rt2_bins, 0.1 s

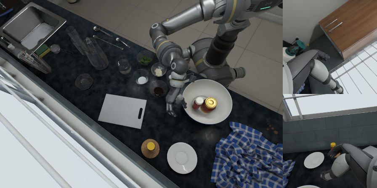R 561 -508 179, 65 30 -69, 41 -91 0, 50, tips 13 8 105, 20 71 105, 5 71 105, -8 34 56, -18 33 50. L 521 -148 527, 39 -90 17, -92 -39 1, 81, tips 13 10 103, 18 -89 104, 3 -90 105, -11 -90 102, -24 -88 86. Camera 742 -630 877, -40 -5 -92, 16 98 -13

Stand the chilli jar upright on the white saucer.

0 121 140 129 129 128 142 94 128 128 128 128 128 128 128 128 128 128 128 128 128 128 128 128 128 128 128 128 128 0 128 128 128 128 128 128 128 128 128 128 128 128 128 128 128
